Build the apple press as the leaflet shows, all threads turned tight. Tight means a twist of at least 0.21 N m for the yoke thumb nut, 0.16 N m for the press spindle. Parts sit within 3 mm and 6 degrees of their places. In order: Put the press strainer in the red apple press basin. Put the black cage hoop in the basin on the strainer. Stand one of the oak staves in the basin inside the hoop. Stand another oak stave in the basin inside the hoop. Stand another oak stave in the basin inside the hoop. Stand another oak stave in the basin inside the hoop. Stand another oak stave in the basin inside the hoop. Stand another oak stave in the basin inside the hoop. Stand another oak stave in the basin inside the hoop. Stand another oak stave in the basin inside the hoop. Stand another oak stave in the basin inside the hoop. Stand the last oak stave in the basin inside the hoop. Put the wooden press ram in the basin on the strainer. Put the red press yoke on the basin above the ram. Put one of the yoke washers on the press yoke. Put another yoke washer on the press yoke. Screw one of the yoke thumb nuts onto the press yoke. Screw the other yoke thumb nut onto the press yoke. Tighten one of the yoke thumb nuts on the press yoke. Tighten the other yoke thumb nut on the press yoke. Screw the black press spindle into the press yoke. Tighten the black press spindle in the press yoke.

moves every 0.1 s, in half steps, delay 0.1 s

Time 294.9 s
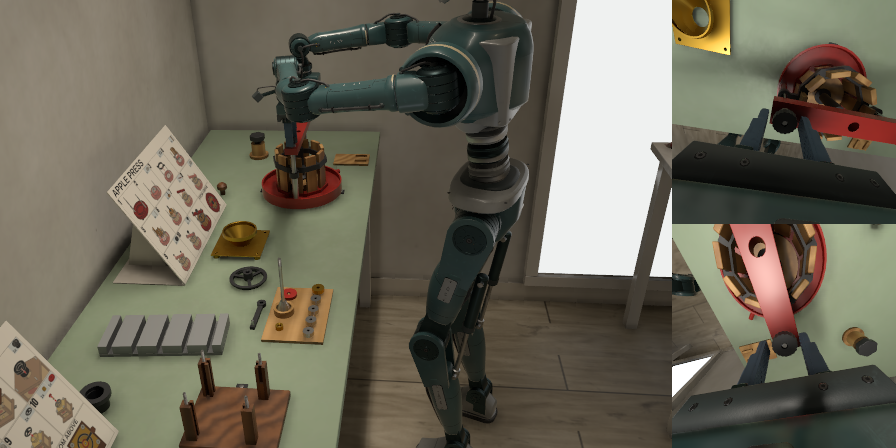C530 R471686746500600498400500495042e545624750 L465686691501600500492500600042e479628617

R500500500500380500500 L500500500500380500500
R498500501500380500500 L500500500500380500500
R498500501498380501500 L500500500500380500500
R500500500498382501500 L500500500499382498500
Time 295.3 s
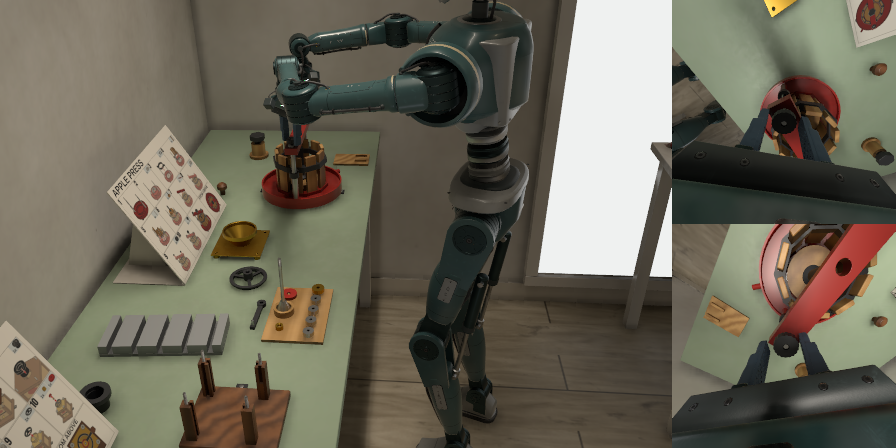C530 R471686746501600498432499426042e545624750 L465686692500600501425500566042e479629617

R500500500500420500500 L500500500499418498500
R500500500500466500500 L500500500500466500500
hold
hold
